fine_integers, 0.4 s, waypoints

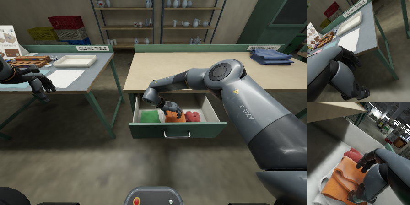R 564 -121 701, 7 -19 -98, -7 -98 19, 60, tips 17 8 124, 27 85 125, 6 85 125, -16 85 121. L 480 470 939, 0 1 -100, -90 -44 -1, 54, tips 17 -11 124, 27 -82 125, 6 -82 125, -16 -82 121. Base. Head 0 45. Camera 132 0 1237, 71 0 -71, 0 -100 0
56424,-12055,70051,29480,-900,1134,6008,1666,828,12357,2703,8495,12494,560,8477,12451,-1598,8480,12100,48034,46951,93950,-26585,16583,11,5433,1684,-1104,12388,2674,-8186,12462,560,-8188,12452,-1574,-8207,12073,0,0,0,16,7868

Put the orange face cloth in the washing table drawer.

54623,-11417,69195,30870,-1088,737,6552,1666,528,12357,2703,8794,12494,560,8777,12451,-1598,8780,12100,47989,46963,93972,-26584,16584,7,5427,1676,-1115,12389,2652,-8183,12464,560,-8278,12481,-1541,-8186,12144,2,0,-1,16,7859
